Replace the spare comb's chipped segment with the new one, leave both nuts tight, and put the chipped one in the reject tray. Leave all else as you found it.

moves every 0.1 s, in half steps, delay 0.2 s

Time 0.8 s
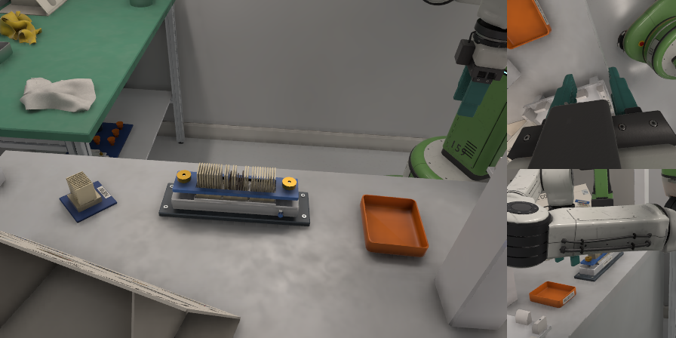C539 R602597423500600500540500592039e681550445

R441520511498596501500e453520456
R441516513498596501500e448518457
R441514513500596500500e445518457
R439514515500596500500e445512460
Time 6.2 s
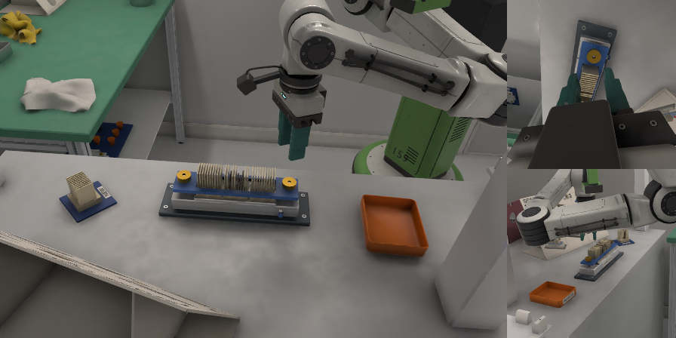C539 R521609401500600500536500407036e600572398

R505546493e519472504
R505562496500498500500e515490506
R504566499500492500500e511516507
R500560500500486500500
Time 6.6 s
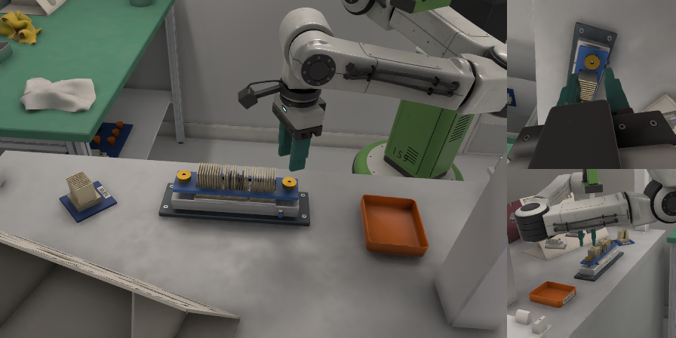C539 R522618400501600500538500407036e603569399

R500546500500488500500
R500530500498492501500
R501514502
hold
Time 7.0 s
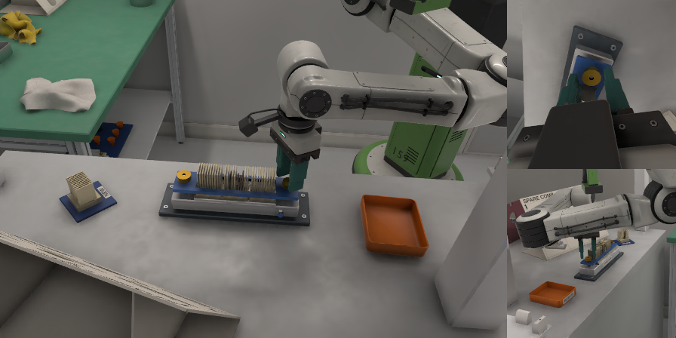C539 R522628400501600500545500411036e604574400

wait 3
R500500500500500500464
hold
hold
R500500500500492500500
R500500500500456500500
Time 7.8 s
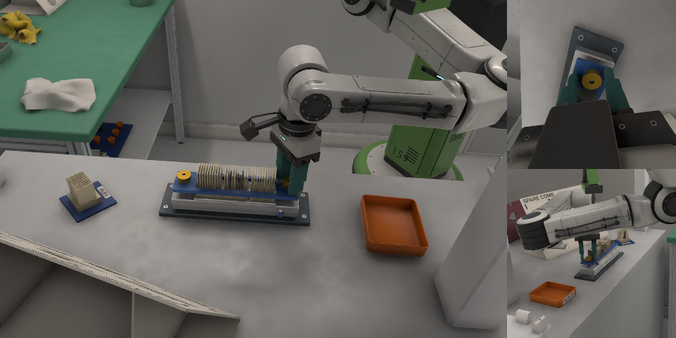C539 R522629400500600500546500411035e604575401

R500498500500414500500
R500498500500392500500
R500500500500388500500e498518504
R500500500500388500500
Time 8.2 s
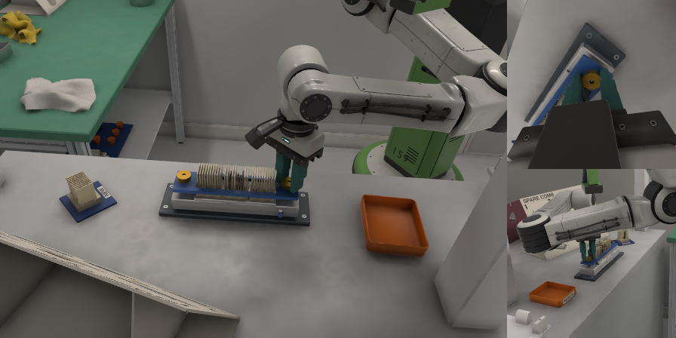C539 R522629400500600500588500453026e604578401

R500500500500388500500e502492499
R500500500500388500500e503486497
R500500500500390500500
R500500500500390500500
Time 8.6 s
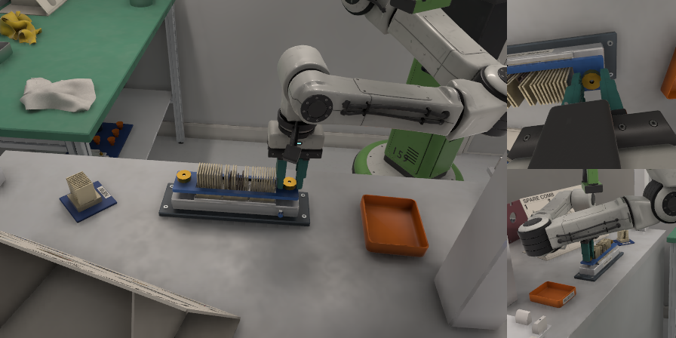C539 R522629400500600501595500531026e604578401

R500500500499388498500e502498499
R500500500499388498500e502484496
R500500500499388498500
R500500500500388500500e500512503
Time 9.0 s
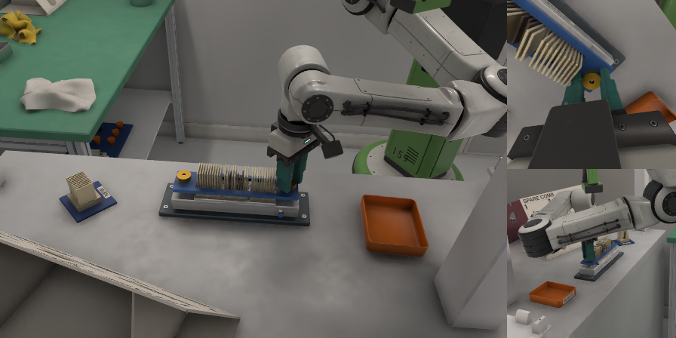C539 R522629400500600500544500590026e604579401

R500500500500388500500e500498500
R500500500500388500500e502490499
R500500500499388498500
R500500500499388498500e498512501
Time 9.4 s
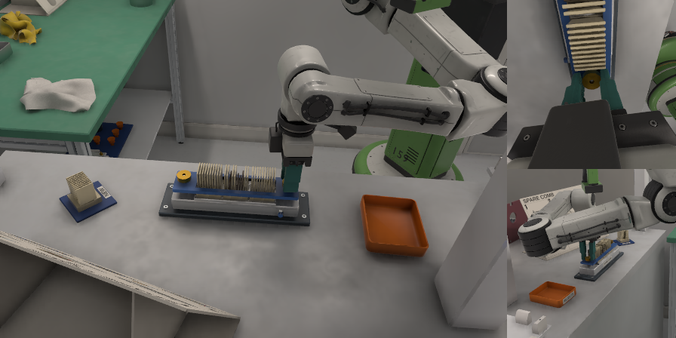C539 R522629400500600501475499597026e604579401

R500500500499388498500e500490497
R500500500500390500500e503484497
R500500500499390498500
R500500500499388498500
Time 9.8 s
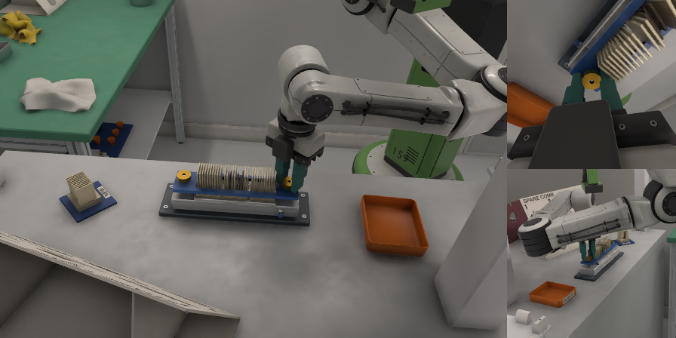C539 R522629400500600501408500540026e604578401

R500500500500388500500e501504502
R500500500500388500500e503484497
R500500500500388500500
R500500500499388498500e498512501
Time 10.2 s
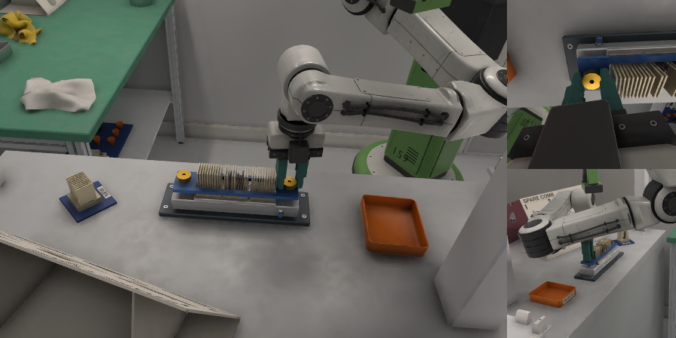C539 R522629400500600501408500461026e604579401

R500500500499396498500
R500500500500434500500
R500500500498474501500
hold
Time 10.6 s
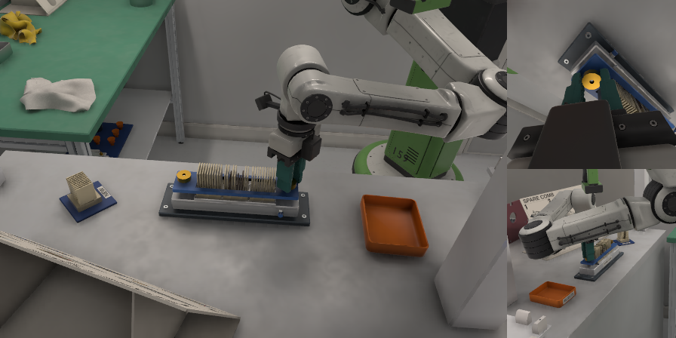C539 R522629400500600500445501416026e603582402

hold
R500500500500500500510
R500500500500500500507
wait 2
R500498500
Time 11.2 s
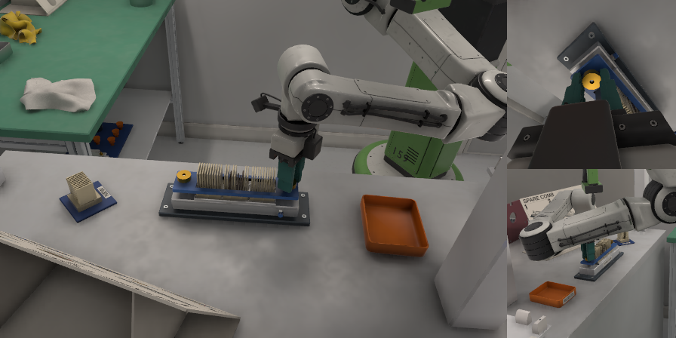C539 R522629400500600500446500416034e603582402

R500482500e502470493
R500464500e502444487
R500460500e502452490
R500468500500508500500e500472494
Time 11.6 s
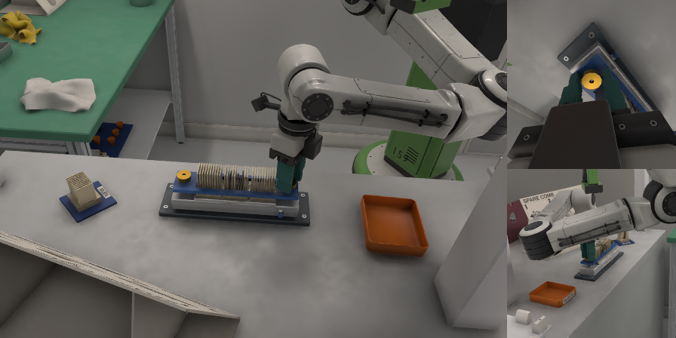C539 R522625400500600500446500416033e604576401

R500482500500548500500e500484497
R500494500500592500500e500482497
R498498501502616499500
R500498500502620499500
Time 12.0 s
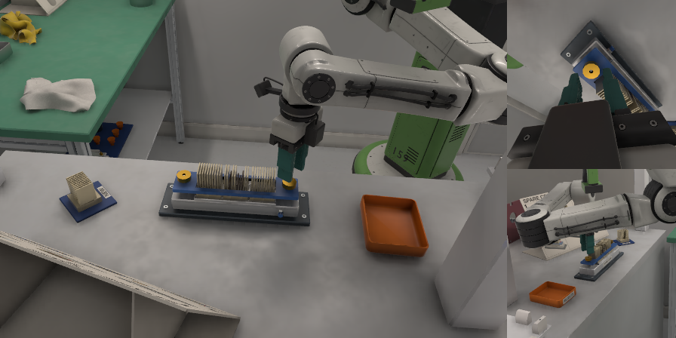C539 R522621399500600500428500430033e604572400

R500500500500620500500e503490500
R500500500501620502500
R500500500500622500500e502486499
R500500500500622500500
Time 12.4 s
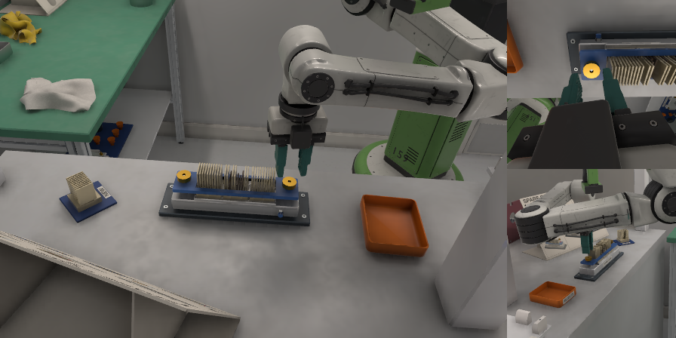C539 R522621400500600500402500520033e604569400

R501498502500622500500
R501498502500620500500
R500500500500620500500
R500500500500620500500
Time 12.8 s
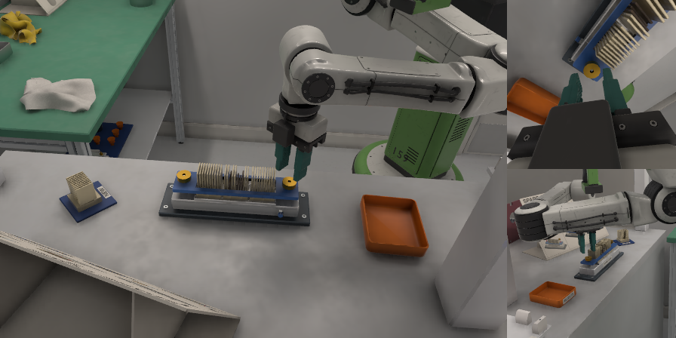C539 R522621400500600500444500583033e604568400

R500500500502620499500
R500500500500622500500e498510501
R500500500500622500500
R501500502500620500500
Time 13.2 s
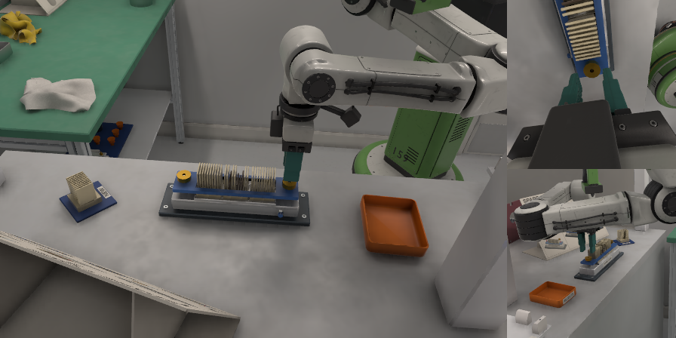C539 R522621400501600500526500596033e604568400

R500500500500620500500
R500498500500620500500
R500498500500622500500
R500500500500622500500
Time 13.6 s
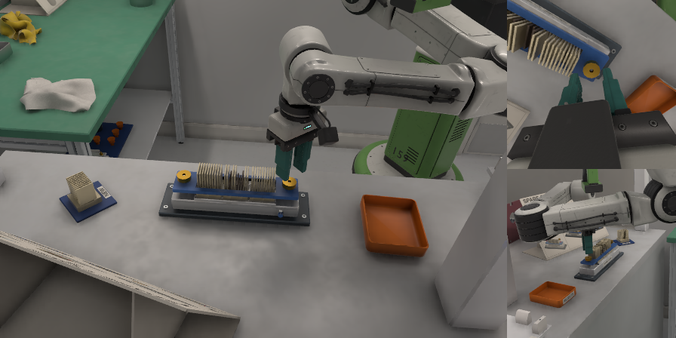C539 R522621400500600500595500532033e604568400

R500500500501620502500
R500498500501620502500e498508501
R500498500500620500500
R500502500500614500500
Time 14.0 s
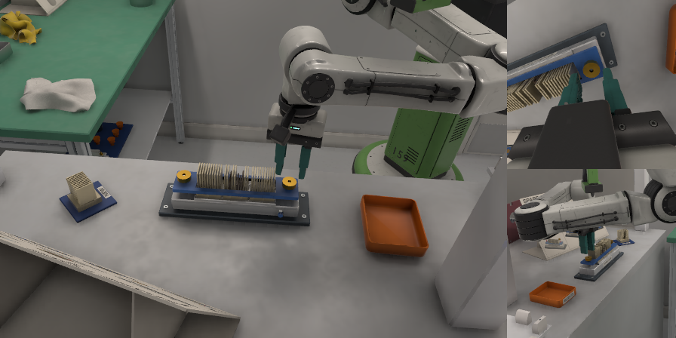C539 R522621400500600500590500457033e604568400

R501518502500574500500
R501534502e501500502
R500538500500504500500e500496500
R500530500e501506502
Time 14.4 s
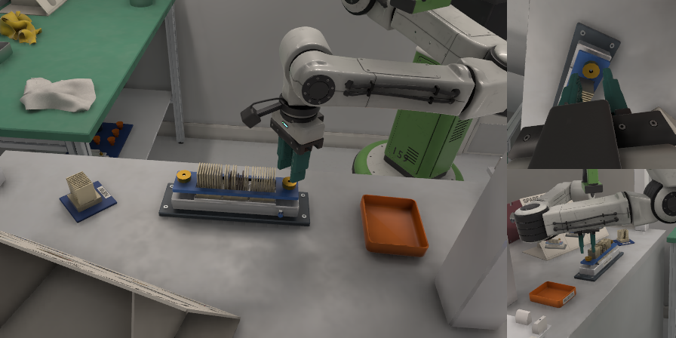C539 R522623400500600500546500411033e604569400

R498518501e501512502
hold
hold
hold
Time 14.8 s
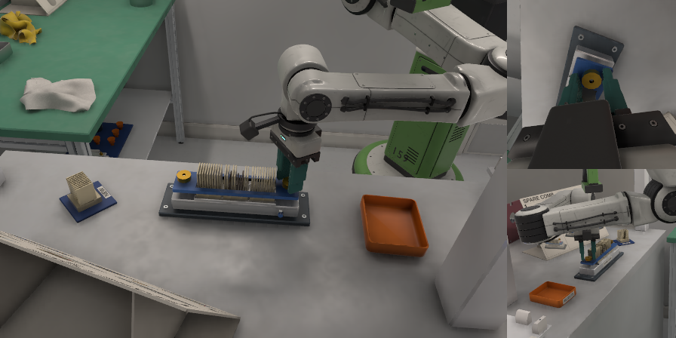C539 R522629400500600500546500411033e604570400

R500498500500500500467
hold
hold
hold
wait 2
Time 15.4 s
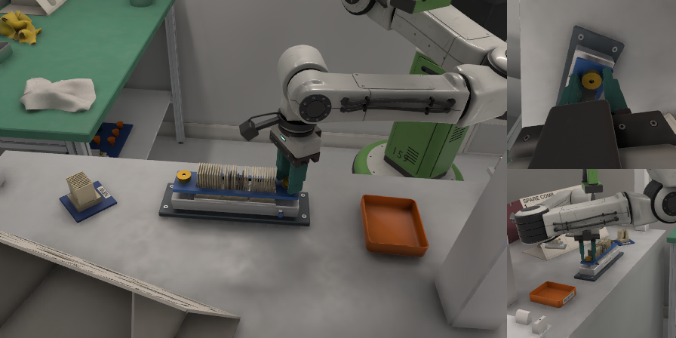C539 R522629400500600500546500411028e604570400

R500500500500492500500
R500500500500456500500
R500500500500414500500
R500500500500392500500e500516503
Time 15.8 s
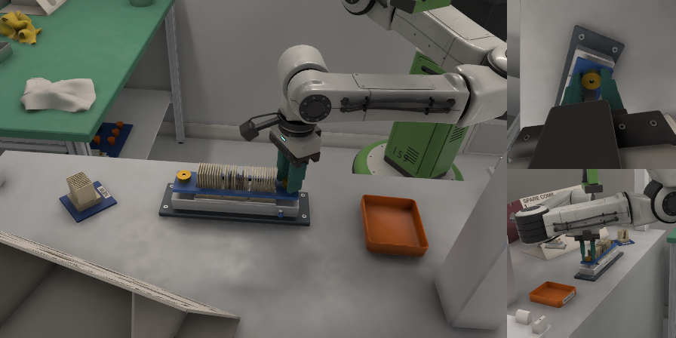C539 R522629400500600500563500423027e604571400

R501500502500390500500
R501500502499390498500
R500500500499388498500e498516501
R500500500500388500500
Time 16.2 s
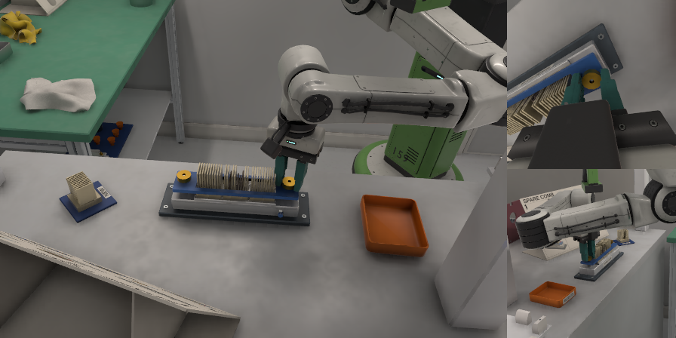C539 R522629400500600500600500491027e604575401

R500500500500388500500
R500500500500388500500e497516503
R498500501500388500500
R498500501500388500500e497502500
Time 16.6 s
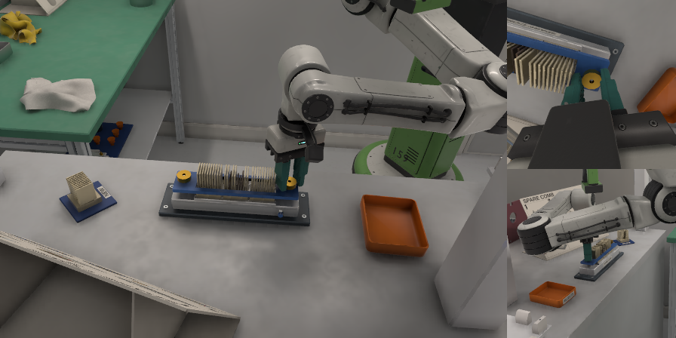C539 R522629400500600500581500558027e604578401

R498500501500388500500e497488497
R500500500500390500500
R499500498500390500500
R499502498500388500500e497500500
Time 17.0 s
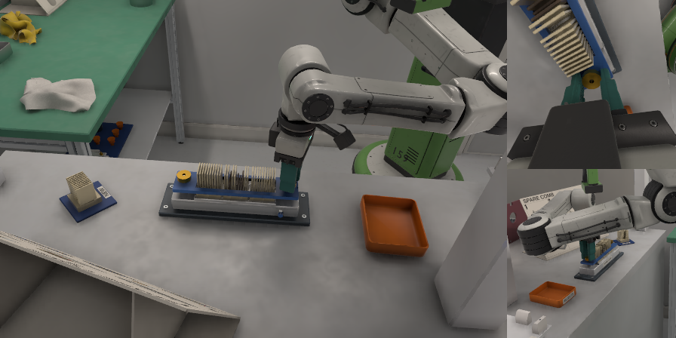C539 R522629400500600500505500600027e604579402

R497502500500388500500e499482496
R499502498500388500500
R499502498500388500500
R499502498500388500500e500502500
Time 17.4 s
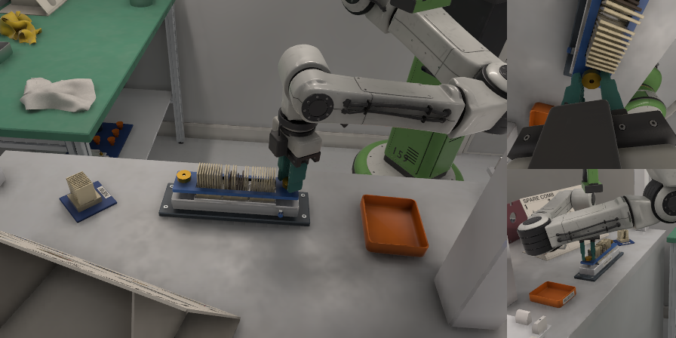C539 R522629400500600500431500573027e604579402

R499502498500388500500e499482496
R499502498500388500500
R499502498500388500500e497514503
R499502498499388498500e498512501
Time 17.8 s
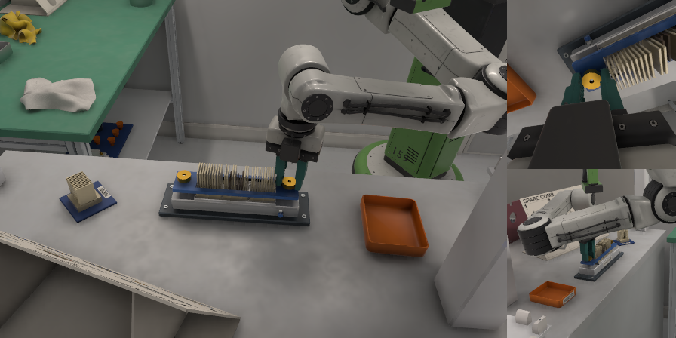C539 R522629400500600500401500511027e604579401

R500502497499388498500e500488497
R500502497500388500500e499492498
R500502497500396500500
R502502499499432498500
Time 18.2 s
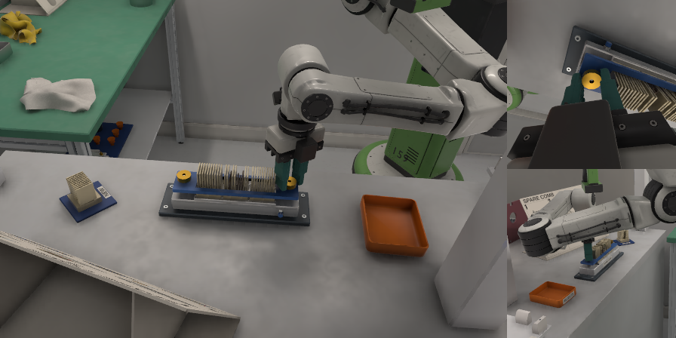C539 R522628400500600500423500436027e604579401

hold
hold
R502502499500500500500
hold
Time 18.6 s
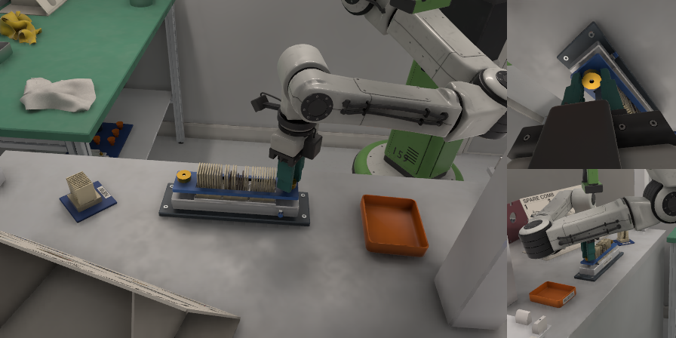C539 R522628400500600500446500416027e603581402

R502502499500500500510
R502502499500502500506
hold
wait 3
R500490500
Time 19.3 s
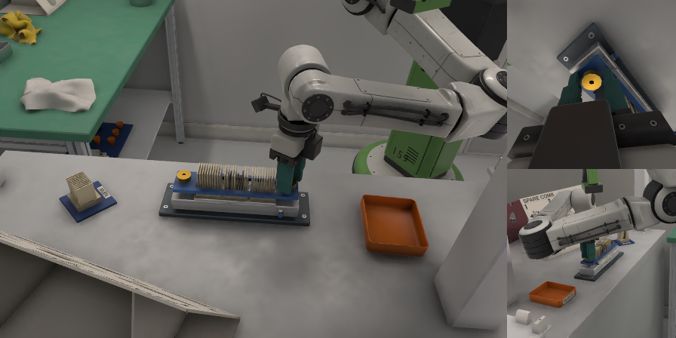C539 R522629400500600500446500416033e604581402

R500472500
R498462501e497462490
R500462500e501444489
R500474500500524500500e504448492
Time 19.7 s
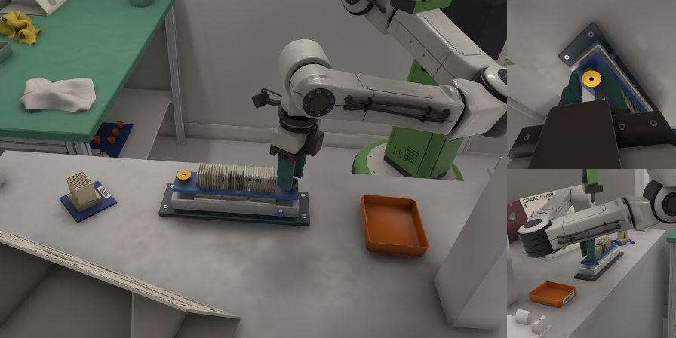C539 R522624400500600500446500416033e603577401

R500488500500566500500e502468496
R500498500500598500500e502486499
R500500500500610500500
R500500500500612500500e502486499
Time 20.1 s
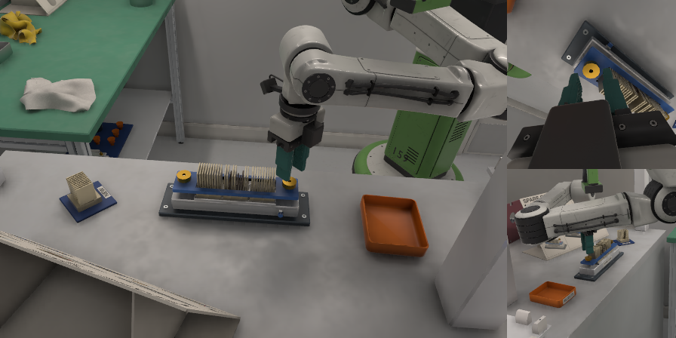C539 R522621400500600500417500444033e604570400

R500500500500612500500
R501498502500610500500
R501498502502610499500
R500498500500612500500
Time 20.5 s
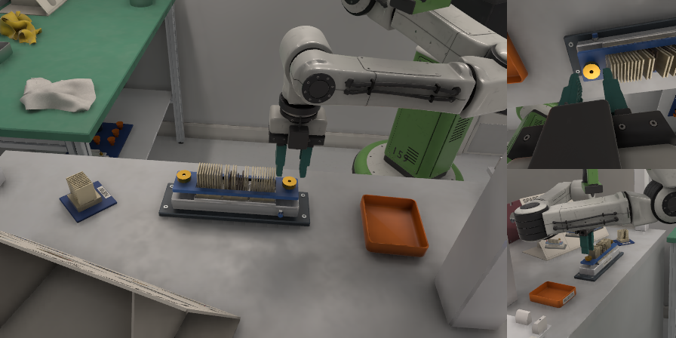C539 R522621400500600500402500521033e604568400

R500500500500612500500
R500500500500612500500
R500500500500612500500
R500500500500612500500e498510501
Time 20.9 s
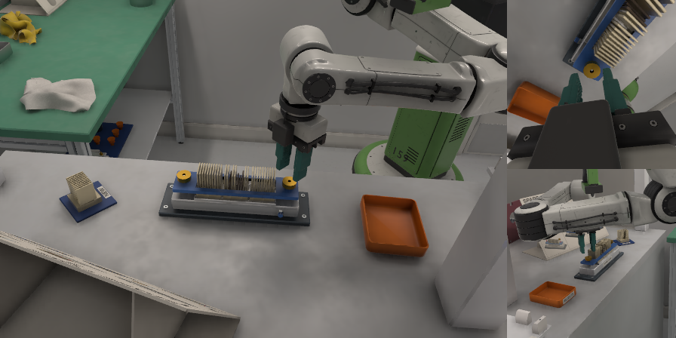C539 R522621400500600500448500585033e604568400

R500500500500610500500
R500500500500610500500
R500500500500612500500e502490499
R500498500500612500500e499496498
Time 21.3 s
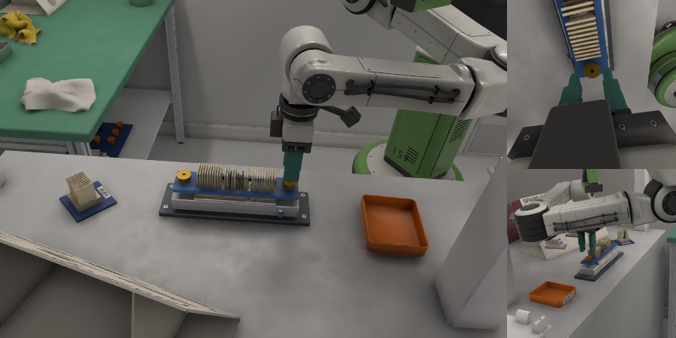C539 R522621400500600500525500597033e604569400

R500498500500612500500
R500498500500612500500
R501498502500612500500
R500500503500612500500
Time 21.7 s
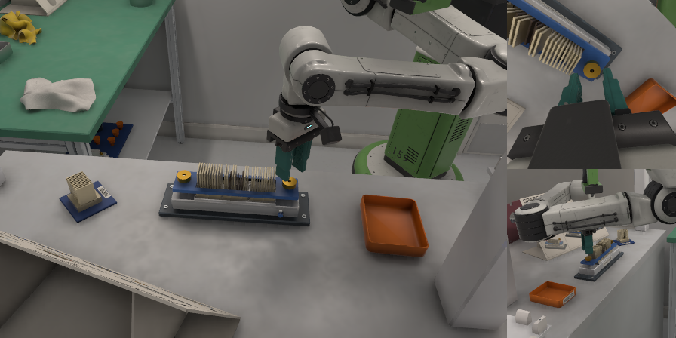C539 R522621399500600500592500540033e604568400

R500500500500610500500
R500500500500610500500
R500500500500612500500
R500500500501612502500
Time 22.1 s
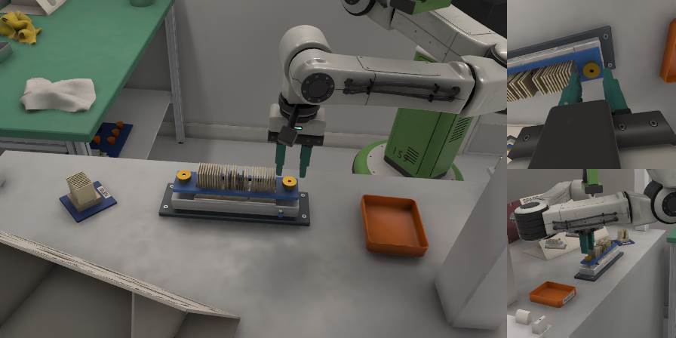C539 R522621400500600500592500462033e604568399

R500500500501612502500e503510503
R500508500500588500500
R500526500500544500500
R500538500500512500500
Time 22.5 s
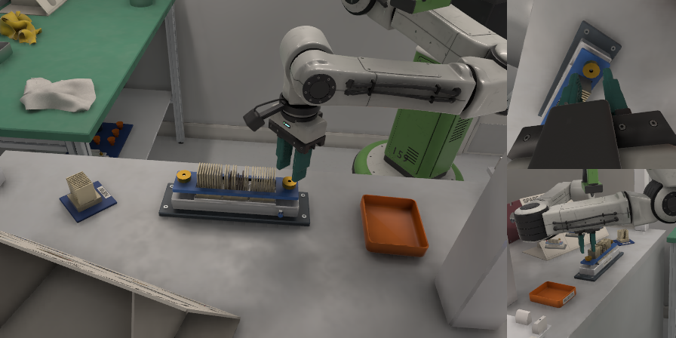C539 R522621400500600500550500414033e604569400

R501536502
R500524500
hold
hold
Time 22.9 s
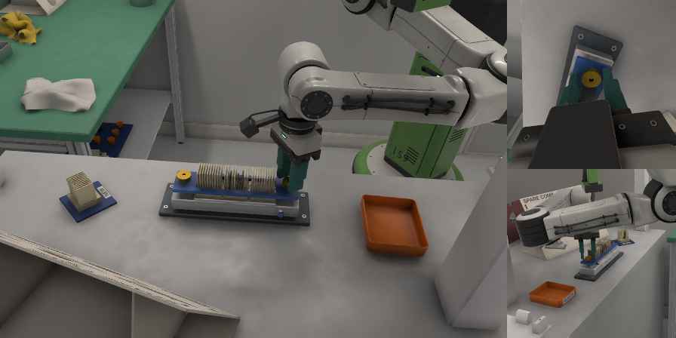C539 R522628400500600500545500411033e604573400

hold
R501500502500500500467
hold
hold
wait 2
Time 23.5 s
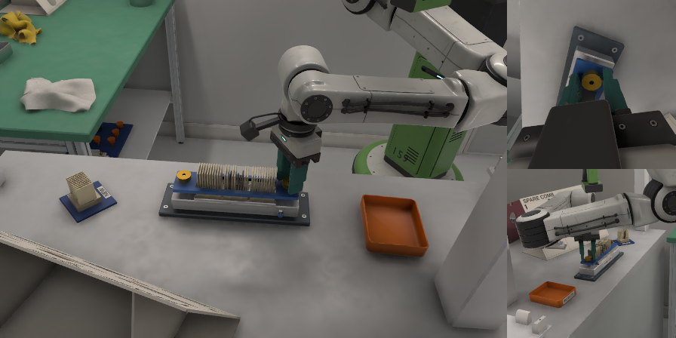C539 R522629400500600500546500411031e604573401

hold
R500498500500476500500
R500498500500432500500
R500498500500400500500
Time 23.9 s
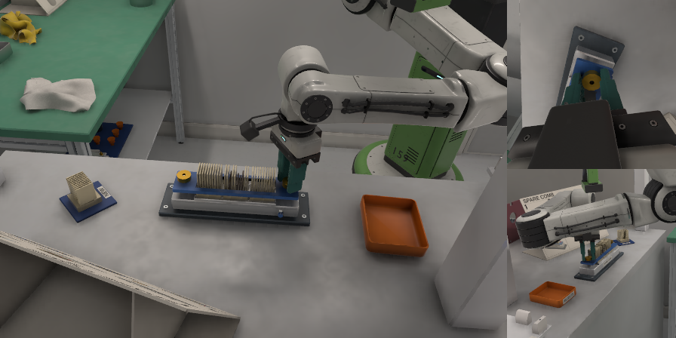C539 R522629400500600500556500417026e604574401

R500498500499390498500
R500498500499390498500e496516501
R500498500500388500500
R500498500500388500500
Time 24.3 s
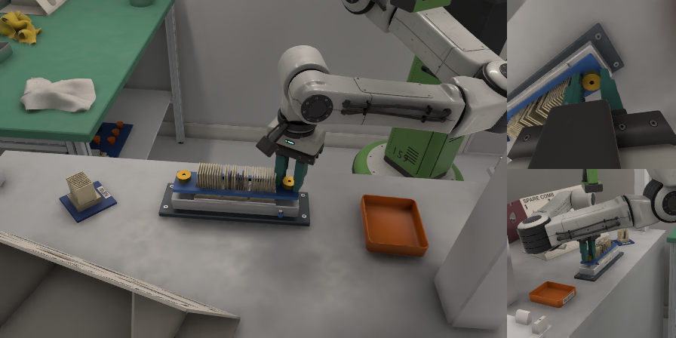C539 R522629400500600500596500472026e604578401

R500498500499388498500e497494497
R500498500499388498500e503480495
R500500500500390500500
R500500500500390500500
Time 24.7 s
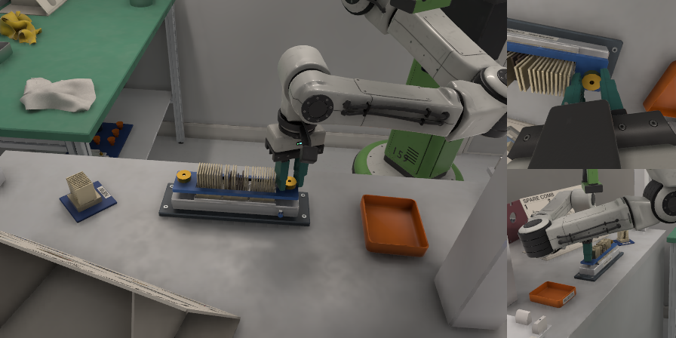C539 R522629400500600500587500550026e604579401

R500500500500388500500e499494498
R500500500500388500500e499480496
R500500500500388500500
R500500500500388500500
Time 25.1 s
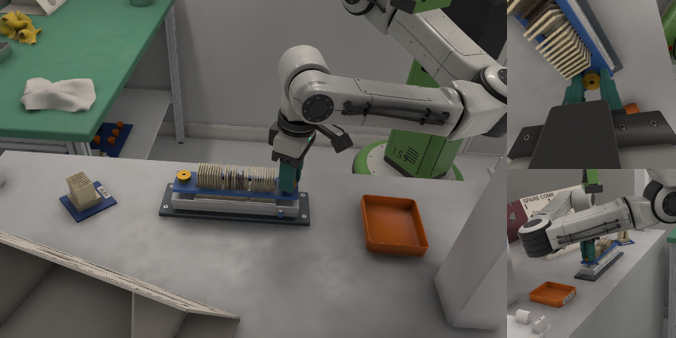C539 R522629400500600500515500599025e604578401

R500500500500388500500e500498500
R499500498500388500500e499482496
R499500498499388498500
R499500498499388498500e496514501
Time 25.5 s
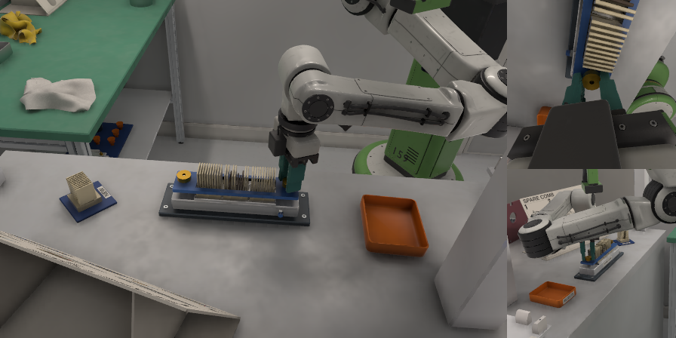C539 R522629400500600500447500585025e604579402

R499500498500388500500e502492499
R499500498500388500500e503486497
R499500498500388500500
R499500498499388498500e498514501
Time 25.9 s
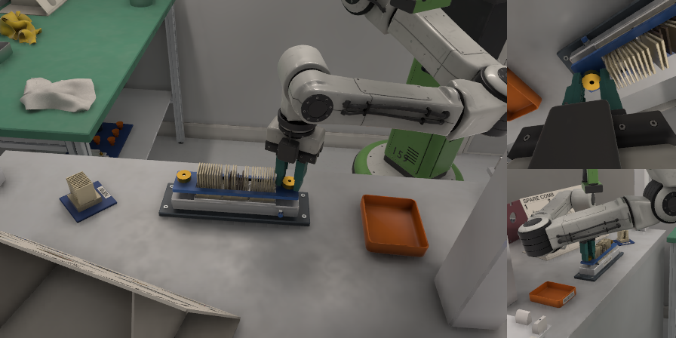C539 R522629400500600500402500520025e604578401

R499500498499388498500e500492497
R500500500499388498500e499484496
R500500500499390498500
R500500500499414498500
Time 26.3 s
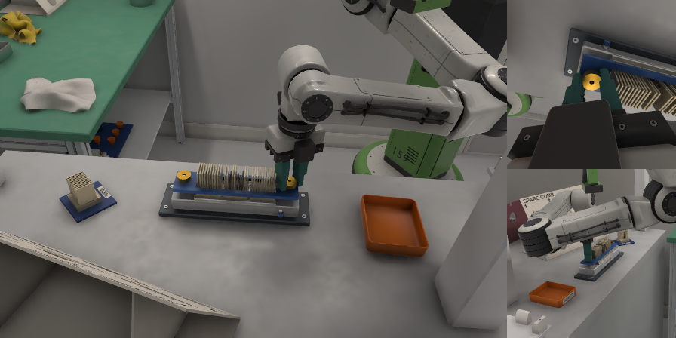C539 R522629400500600500418500443025e604578401

R500500500500454500500
hold
hold
hold
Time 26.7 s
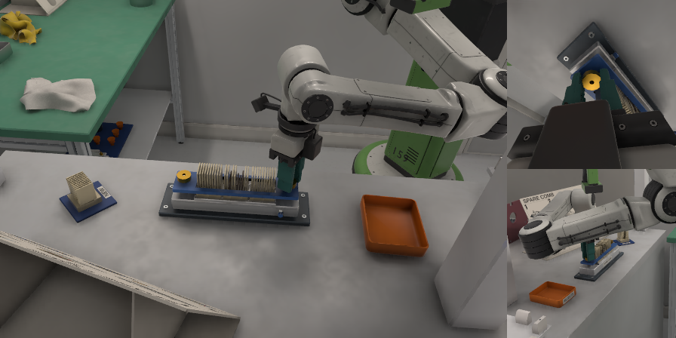C539 R522629400500600500446500416025e603581402

R500500500500502500510
R500500500500502500507
hold
hold
R500490500
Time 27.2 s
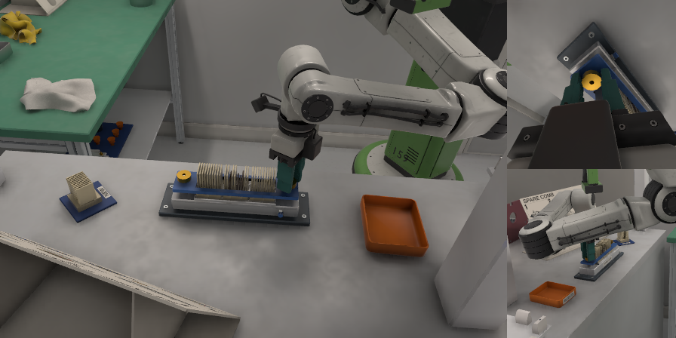C539 R522629400500600500446500416035e603581402

R500472500
R500462500e501464492
R500462500e501444489
R500474500500524500500e504448492
